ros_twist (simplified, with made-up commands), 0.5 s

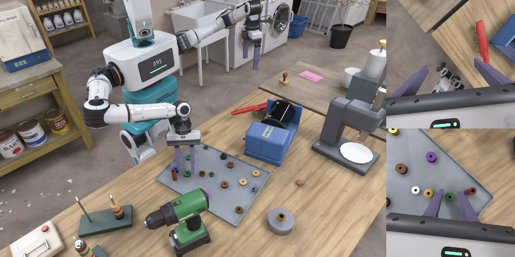R 520 -219 33, 29 -31 -91, -73 -68 0, 41. L 387 399 230, 0 0 -100, 83 -56 0, 128. Base. Camera 1075 -649 832, -58 51 -64, 71 70 -9

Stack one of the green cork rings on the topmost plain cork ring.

right_twist: {linear: {x: 0.001, y: 0.000, z: -0.015}, angular: {x: 0.00, y: 0.00, z: 0.00}}
right_gripper: {position: 0.024}
left_twist: {linear: {x: 0.000, y: 0.000, z: 0.000}, angular: {x: 0.00, y: 0.00, z: 0.00}}
left_gripper: {position: 0.128}
cmd_vel: {linear: {x: 0.000, y: 0.000}, angular: {z: 0.000}}
